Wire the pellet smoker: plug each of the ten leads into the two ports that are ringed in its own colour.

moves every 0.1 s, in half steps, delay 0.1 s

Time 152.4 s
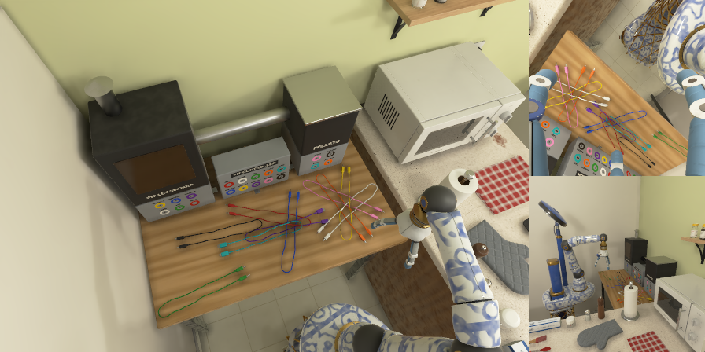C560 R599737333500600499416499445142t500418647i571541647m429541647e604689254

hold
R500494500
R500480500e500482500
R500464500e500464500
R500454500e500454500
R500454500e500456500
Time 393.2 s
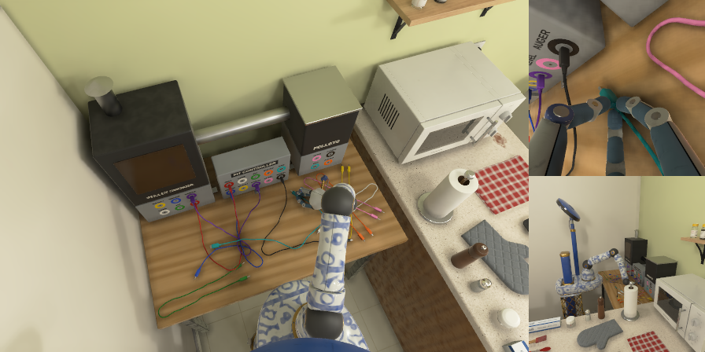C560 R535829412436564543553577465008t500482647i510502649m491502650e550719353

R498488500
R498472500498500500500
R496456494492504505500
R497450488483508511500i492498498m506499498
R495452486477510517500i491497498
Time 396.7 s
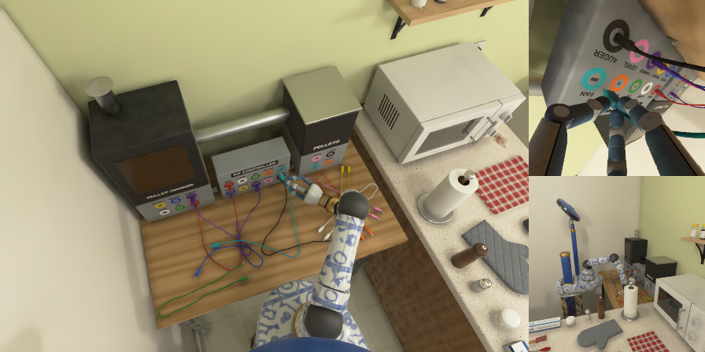C560 R521803416414500551449500414009t500482647i509505653m491505652e564729354

R509500519490500493500
R511498523491500491500
R511498521490500493500
R505498516494500496500
R495498510
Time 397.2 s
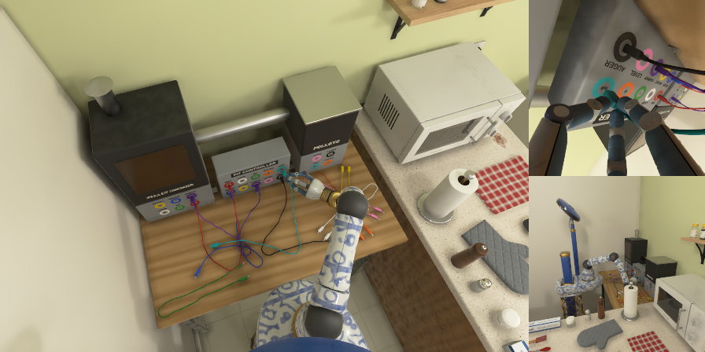C560 R523803421414508551449497414009t500482647i509505653m491505652e562727354

R492498505
R494498504
R494496506
R492496505
R494498506
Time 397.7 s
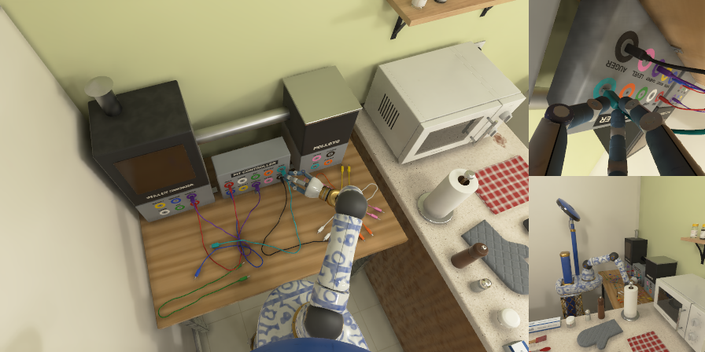C560 R522803422414509550449497414010t500482647i509506653m492507652e561726354

R495500508
R495500508
R496500506i489495496m509495496
R496500506i489494495
R496500506i489493495
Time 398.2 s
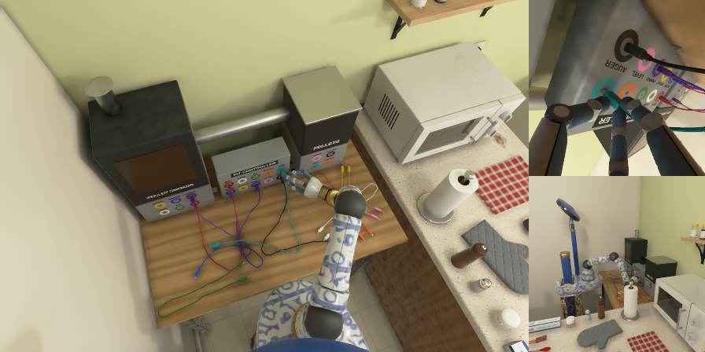C560 R521803422414509550449497414012t500482647i510508654m492508652e561726354

hold
R498500506
hold
hold
Ri506500499m494498498
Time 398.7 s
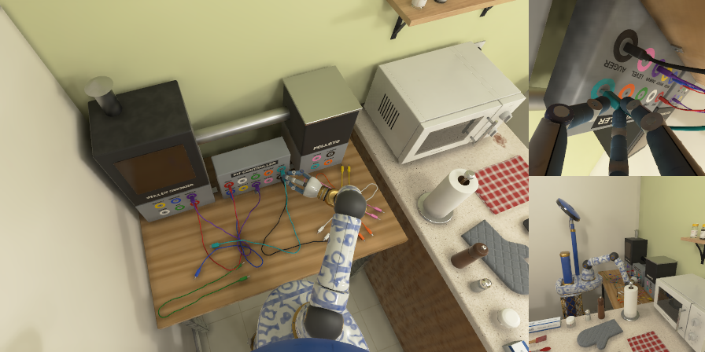C560 R520803422414509550449497414012t500482647i510508654m492508652e561726354

Ri507501499m493499499
hold
Rm496500500
Ri502500499
Ri502500499
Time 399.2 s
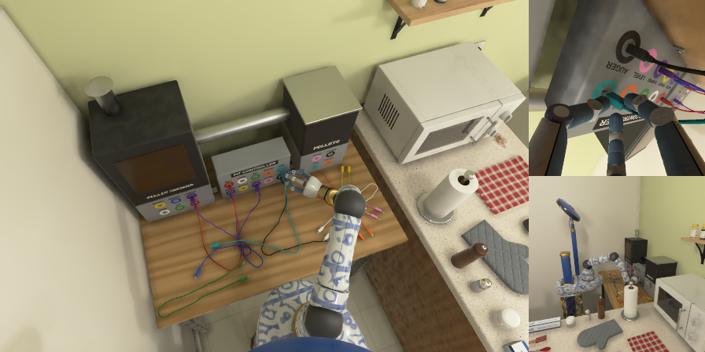C560 R520803423414509551449497414019t500482647i517509653m486507651e561726355

hold
hold
hold
hold
R504500504
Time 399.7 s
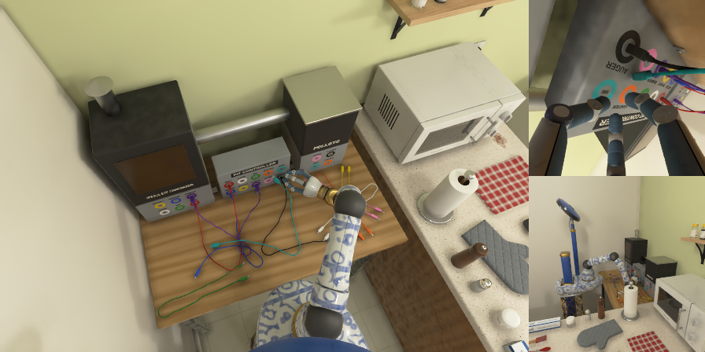C560 R520803423414509551449497414021t500482647i519509652m485507651e561726355

R505500508
R503500508
R502500506
R500500506
R500502506
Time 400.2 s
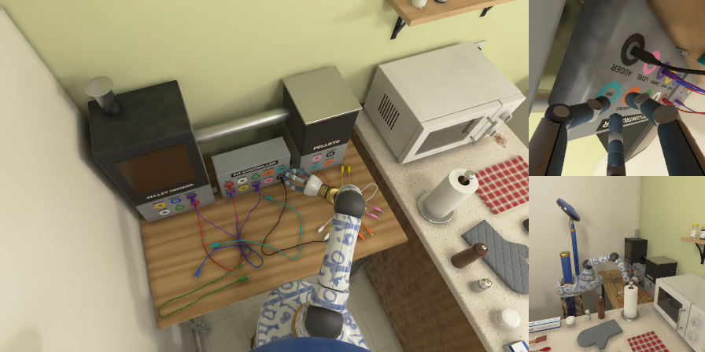C560 R521803424414509551449497414021t500482647i519509652m485507651e561727355

R500502506
R500500506
R500498506
R500496506
R500498504
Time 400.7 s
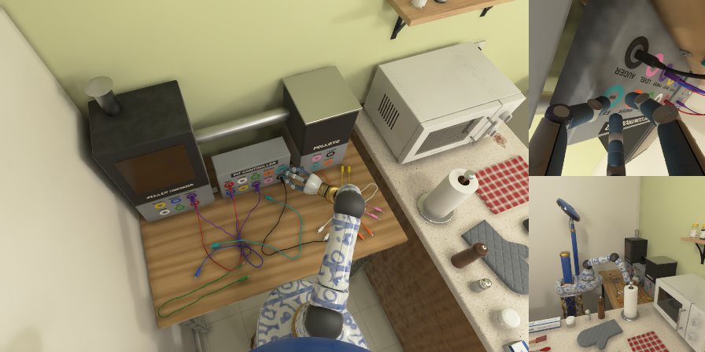C560 R521803426414509551449497414021t500482647i519509652m485507651e561728355

R500500504
hold
hold
hold
R496502498i497500495m500502496
R492504497t500498500i499501495m498503496
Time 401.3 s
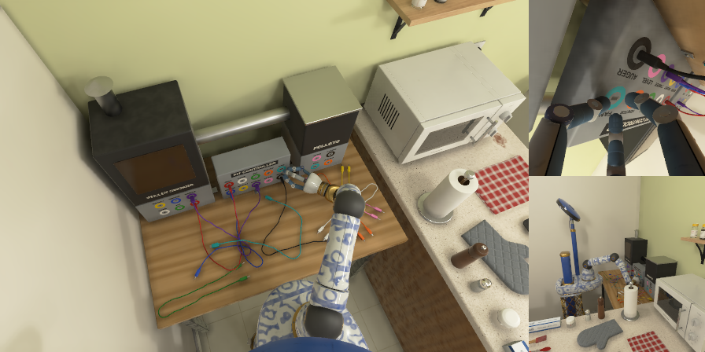C560 R521803427414509551449497414020t500482647i518509651m485507651e561728355

R492504499
Rm497502499
R500500498
R502498494
R513492491
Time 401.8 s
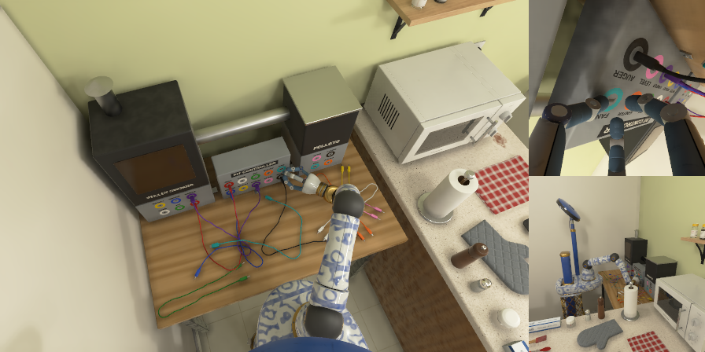C560 R520804426414509551449497414024t500480647i517510647m483510647e560729356

R523486483
R536478470
R545474459
R549476451
R543480449
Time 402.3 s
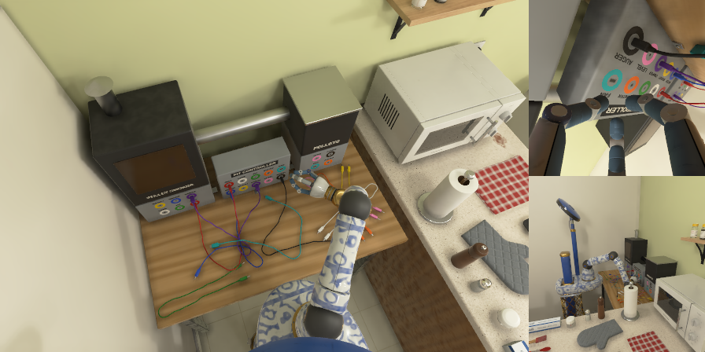C560 R528799419414509551448497414024t500480647i518510647m483510647e563723352

R533486456
R522490467
R511496483
hold
hold
